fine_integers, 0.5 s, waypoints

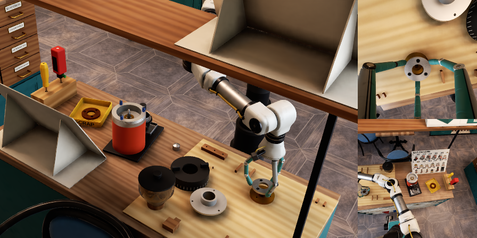R 475 257 888, -1 0 -100, -73 -68 1, 70, tips 0 -40 195, 36 21 199, -36 22 199. Base. Camera 1653 625 1991, -70 -42 -58, -55 83 6
47454,25721,88774,28792,-12455,-55,6987,0,-4018,19503,3628,2114,19904,-3578,2169,19912,0,0,0

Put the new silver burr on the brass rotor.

47689,25944,88577,28822,-12561,19,5483,0,-3128,19384,2187,1273,19641,-2153,1399,19619,0,8,0
